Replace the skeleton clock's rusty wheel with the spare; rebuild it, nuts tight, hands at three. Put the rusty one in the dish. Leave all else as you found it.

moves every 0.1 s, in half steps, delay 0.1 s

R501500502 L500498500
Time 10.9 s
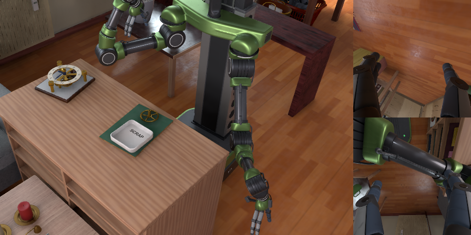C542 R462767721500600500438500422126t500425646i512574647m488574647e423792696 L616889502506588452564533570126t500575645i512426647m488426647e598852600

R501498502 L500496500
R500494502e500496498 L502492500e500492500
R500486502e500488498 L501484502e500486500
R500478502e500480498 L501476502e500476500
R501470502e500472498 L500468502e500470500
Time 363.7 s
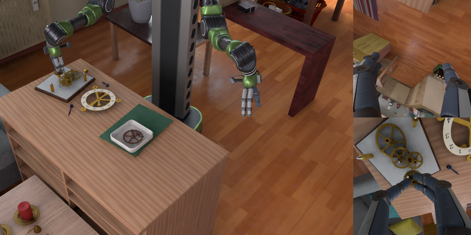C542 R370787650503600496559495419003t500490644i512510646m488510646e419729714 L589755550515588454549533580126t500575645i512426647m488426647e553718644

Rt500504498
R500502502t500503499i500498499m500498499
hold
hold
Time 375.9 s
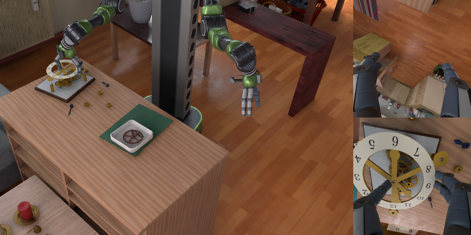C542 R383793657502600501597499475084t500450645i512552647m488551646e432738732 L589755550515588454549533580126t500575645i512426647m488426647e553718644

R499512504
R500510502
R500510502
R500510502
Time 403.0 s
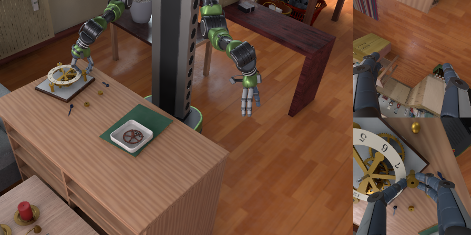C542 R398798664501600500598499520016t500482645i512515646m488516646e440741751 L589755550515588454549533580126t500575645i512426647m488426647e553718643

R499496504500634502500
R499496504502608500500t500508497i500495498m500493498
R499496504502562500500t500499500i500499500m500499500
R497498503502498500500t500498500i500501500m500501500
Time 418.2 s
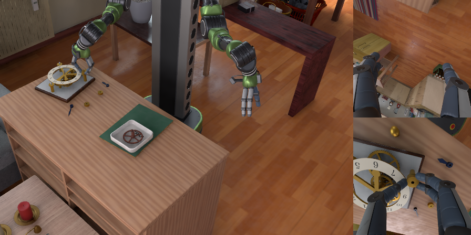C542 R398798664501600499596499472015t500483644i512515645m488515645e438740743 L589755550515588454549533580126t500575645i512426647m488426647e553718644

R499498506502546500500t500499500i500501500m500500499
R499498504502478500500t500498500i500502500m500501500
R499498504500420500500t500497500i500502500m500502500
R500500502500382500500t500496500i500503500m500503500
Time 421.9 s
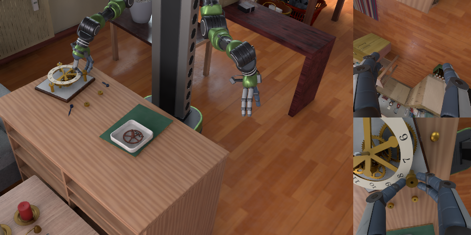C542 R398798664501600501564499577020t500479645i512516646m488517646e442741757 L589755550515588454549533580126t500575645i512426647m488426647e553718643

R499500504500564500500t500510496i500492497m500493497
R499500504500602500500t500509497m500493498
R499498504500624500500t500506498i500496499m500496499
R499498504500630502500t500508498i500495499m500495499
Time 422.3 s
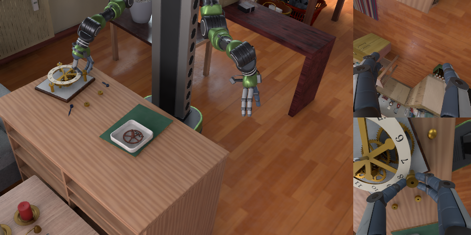C542 R398798664501600500581499558017t500481645i512514645m488516645e441741755 L589755550515588454549533580126t500575645i512426647m488426647e553718643

R499498504500634502500t500510497i500494498m500494498
R499498506500634502500t500511495i500492497m500492497
R499498506500634500500t500513495i500491497m500491497
R499498506502612500500t500507497i500495498m500495498
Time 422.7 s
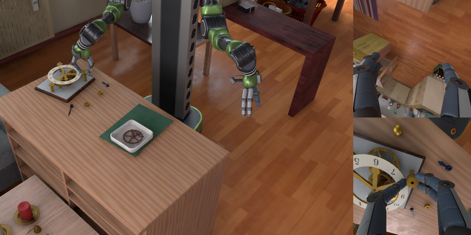C542 R398798664501600499600499491017t500481645i512514646m488516646e438740745 L589755550515588454549533580126t500575645i512426647m488426647e553718643

R499496504502568500500t500500501i500499500m500499500
R499498504502506500500t500498501i500501500m500501500
R499498504500442500500t500497500i500502500m500502500
R497498503500396500500t500496500i500503500m500503500
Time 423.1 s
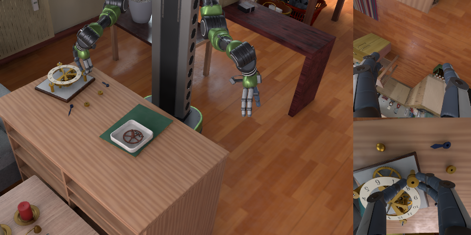C542 R398798664500600499578500438019t500481645i512516646m488518646e436739737 L589755549515588455549533580126t500575645i512426647m488426647e553718644

R498498501500372500500t500496500i500503500m500504500
R498500500500366500500t500498500m500503500
R500500500500366500500t500499500i500505500m500502500
R500500500498368500500t500504500i500497500m500496500
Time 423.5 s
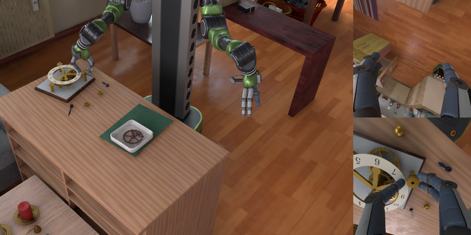C542 R398798664501600500600499493026t500477645i512519646m488521646e439741748 L589755550515588454549533580126t500575645i512426647m488426647e553718644

R500498500498372501500
R498498500496390501500
R498498500496430501500t500499500i500501500m500501500
Rt500504498i500498499m500498499
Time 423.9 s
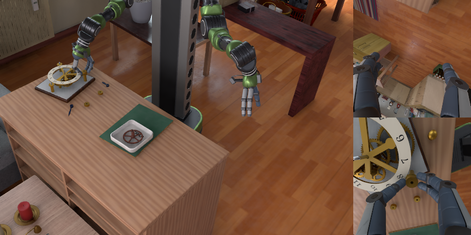C542 R398798664501600501568499573021t500479645i512517646m488518646e442741757 L589755550515588454549533580126t500575645i512426647m488426647e553718643

R500498502t500511496i500492497m500492498
Rt500517494i500487496m500487496
Ri500488496
hold
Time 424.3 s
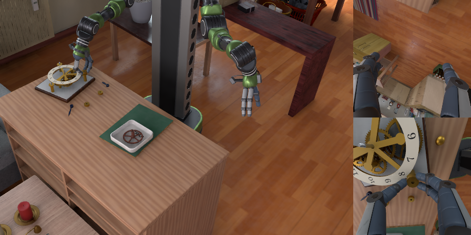C542 R398798663500600500558500582016t500482644i512515646m488517646e442741758 L589755550515588454549533580126t500575645i512426647m488426647e553718643

hold
R499498504500542500500
R499498506500584500500
R499498506500616500500
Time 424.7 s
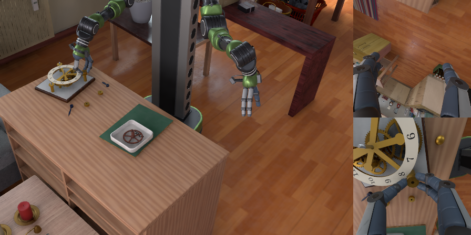C542 R398798663501600500563499578016t500482644i512515646m488516646e442741757 L589755550515588454549533580126t500575645i512426647m488426647e553718643

R499498506500628502500
R499498506500634502500
R499498506501636502500
R499498506502634500500
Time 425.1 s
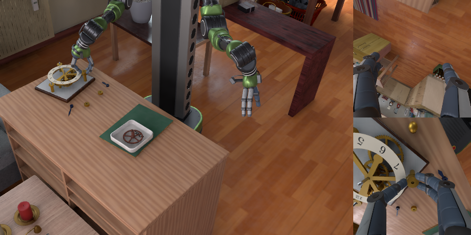C542 R398798664501600500597499524016t500482644i512514646m488516646e440741750 L589755550515588454549533580126t500575645i512426647m488426647e553718643

R499498504502630500500t500512496i500492497m500491497
R499498504502596500500t500505499i500496499m500496499
R499498504502546500500t500499500i500501500m500501500
R499498504500478500500t500498500i500501500m500502500
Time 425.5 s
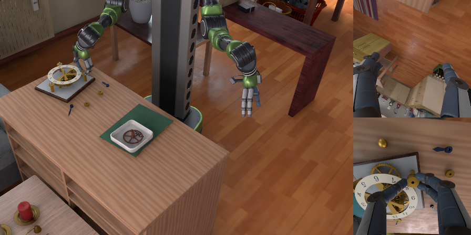C542 R398798664500600499581500441016t500482644i512515646m488517646e436739737 L589755550515588454549533580126t500575645i512426647m488426647e553718644

R499500504500420500500t500497500i500502500m500502500
R500500502500384500500t500496500i500503500m500503500
R500498502500370500500
R498498500498366500500t500499500i500504500m500503500
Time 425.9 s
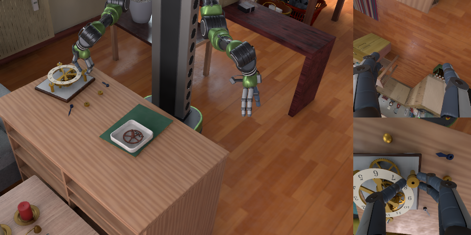C542 R398798664501600500595499470023t500479645i512518646m488520646e438740743 L589755550515588454549533580126t500575645i512426647m488426647e553718644

R498498500498366500500t500501501i500498500m500498500
R498500500498370501500t500503501i500496500m500496500
R500498500498374501500
R500498500496404501500i500501500m500499500
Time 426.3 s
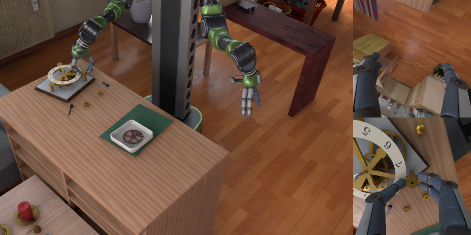C542 R398798664501600501591498541025t500478645i512519646m488521646e441741754 L589755550515588454549533580126t500575645i512426647m488426647e553718643

Rt500505498i500498499m500498499
R497498503498508500500t500511496i500493498m500493498
R499500504500562500500t500516493i500488496m500489496
R499498504500602500500i500489496m500489496
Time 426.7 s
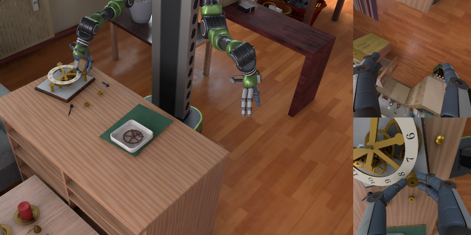C542 R398798664500600500561500579018t500481645i512516646m488517646e442741758 L589755550515588454549533580126t500575645i512426647m488426647e553718643

R499498504500624500500t500515494m500489496
R499498506500632502500t500515494
R499498506500634502500
R499498506501636502500
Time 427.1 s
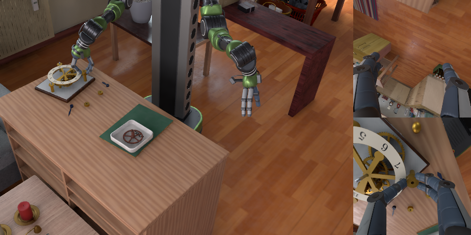C542 R398798664502600500595499532015t500482644i512514645m488516645e440741751 L589755550515588454549533580126t500575645i512426647m488426647e553718643

R499496506502634500500
R499496506502612500500t500508497i500495498m500494498
R499496504502568500500t500501500i500499500m500499500
R499498504502506500500t500498500i500501500m500501500
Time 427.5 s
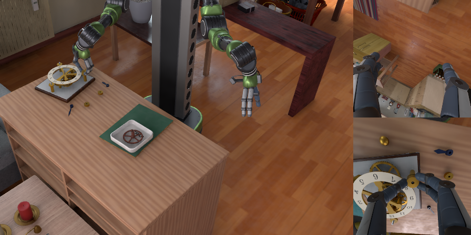C542 R398798664500600499588499452015t500483644i512514645m488516646e436739739 L589755550515588454549533580126t500575645i512426647m488426647e553718644

R499498504500442500500t500497500i500502500m500502500
R500498502500396500500t500496500i500503500m500503500
R500500502500372500500
R500500500500366500500
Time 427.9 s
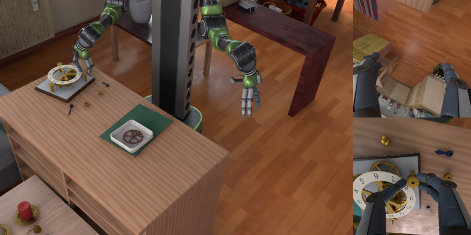C542 R398798664501600500593499462022t500479644i512518646m488519646e437740741 L589755550515588454549533580126t500575645i512426647m488426647e553718644

R498500500498366500500t500498500i500504500m500502500
R498498500498368500500t500503501i500497501m500496501
R498498500498372501500t500503501
R498498500496388501500
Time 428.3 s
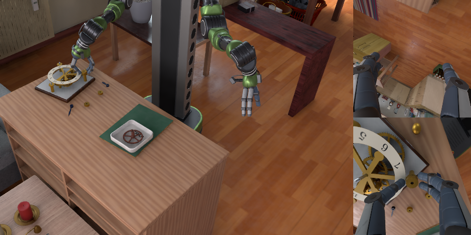C542 R398798664502600501590498543026t500478645i512520646m488521646e440741753 L589755550515588454549533580126t500575645i512426647m488426647e553718644

R498498501496430501500t500501500i500499500m500499500
Rt500505498i500497498m500497498
Rt500511496i500492497m500492497
Rm500492497
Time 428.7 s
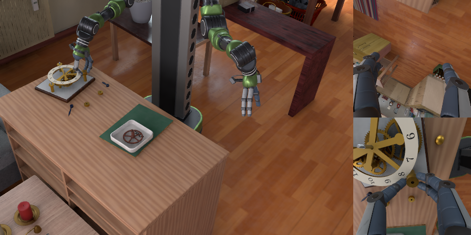C542 R398798663501600500559499581020t500480646i512517647m488518647e442741758 L589755550515588454549533580126t500575645i512426647m488426647e553718643

Rm500492497
Rt500510496i500492497m500491497
hold
R499498504500512500500
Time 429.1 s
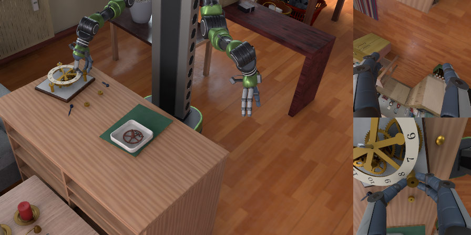C542 R398798663501600500558500581016t500482645i512515646m488516646e442741758 L589755550515588454549533580126t500575645i512426647m488426647e553718643

R499498504500550500500
R499498504500588500500
R499498504500616500500t500511496i500492497m500491497
R499498504500628502500
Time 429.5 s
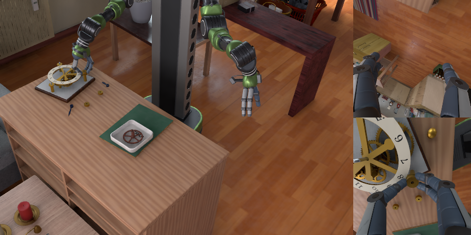C542 R398798664501600500582499557016t500482644i512514646m488516646e441741756 L589755550515588454549533580126t500575645i512426647m488426647e553718643

R499498506500634502500t500510496i500493498
R499498506500634502500t500512496i500492498m500490497
R499496506500634500500t500514495i500491497m500489496
R499496506502626500500t500511496i500492497m500491497
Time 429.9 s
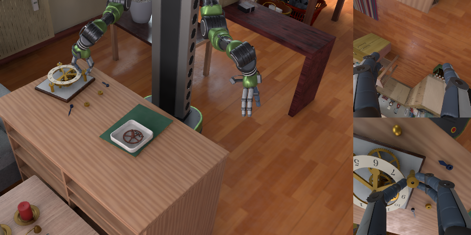C542 R398798664500600499598499478015t500483644i512515646m488516646e439740746 L589755550515588454549533580126t500575645i512426647m488426647e553718644

R499498504502586500500t500503499i500497499m500497499
R499498504502534500500t500498500i500501500m500501500
R499498504500464500500t500497500i500502500m500502500
R499498504500412498500t500496500i500503500m500503500
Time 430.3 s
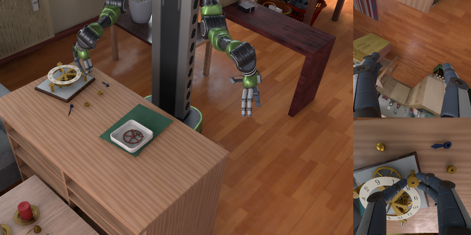C542 R398798664500600499578500438018t500481645i512516646m488518647e436739737 L589755550515588454549533580126t500575645i512426647m488426647e553718644

R500498502500378500500t500496500i500503500m500504500
R500498502500368500500t500496501i500506500m500505500
R500500500500366500500
R498500500498366500500t500502501i500496500m500495500
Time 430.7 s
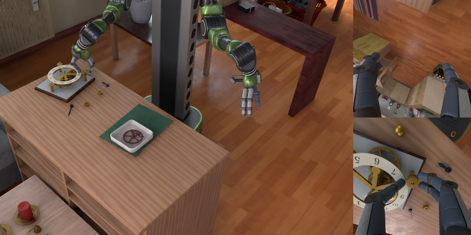C542 R398798664501600501600499505028t500477645i512521647m488522647e439740747 L589755550515588454549533580126t500575645i512426647m488426647e553718644

R498498500498370501500t500504500i500495500m500495500
R500498500496376501500t500505500m500495500
R500498500496412501500t500501500i500499500m500499500
R498498500498458501500t500505499i500497499m500496499
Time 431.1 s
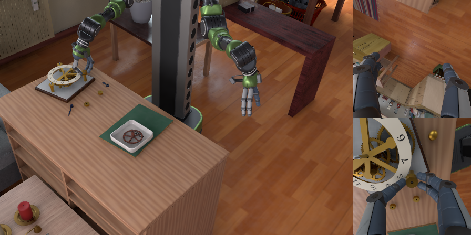C542 R399798664501600501567499574021t500480646i512518647m488518647e441741756 L589755550515588454549533580126t500575645i512426647m488426647e553718643

R497500503500520500500t500510496i500493497m500492497
R499500504500572500500t500517493i500487495m500486495
R499500504500608500500
R499498506500626502500i500490497
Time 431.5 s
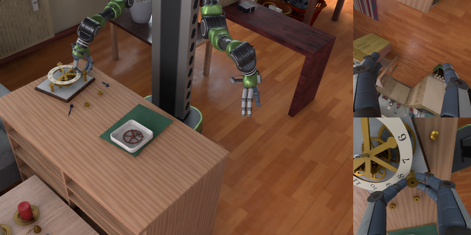C542 R398798664501600501577499563015t500482644i512514645m488515646e442741756 L589755550515588454549533580126t500575645i512426647m488426647e553718643

R499498506500634502500
R499498506500636502500
R499498506501634502500
R499498506502634500500i500491497m500489496
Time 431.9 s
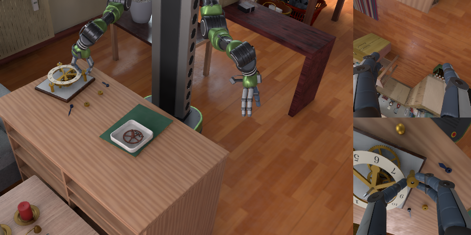C542 R398798664501600499600499497015t500482644i512514645m488515646e439741747 L589755550515588454549533580126t500575645i512426647m488426647e553718643

R499496506502604500500t500507498i500496499m500495499
R499496504502558500500t500499500i500499500m500499500
R499498504502492500500t500498500i500501500m500501500
R499498504500430500500t500497500i500502499m500502499
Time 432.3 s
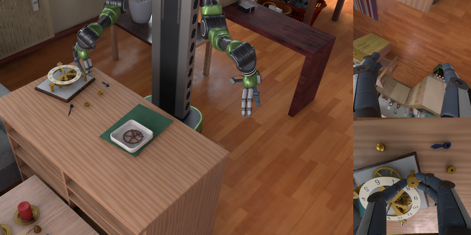C542 R398798664500600500578500437016t500482645i512515646m488517647e436739737 L589755549515588455549533580126t500575645i512426647m488426647e553718644

R499498504500388500500t500496500i500503499m500503499
R500500502500370500500t500495500i500506500m500506500
R498498500500364500500i500506501
R498498500498364500500t500499501i500502501m500501501
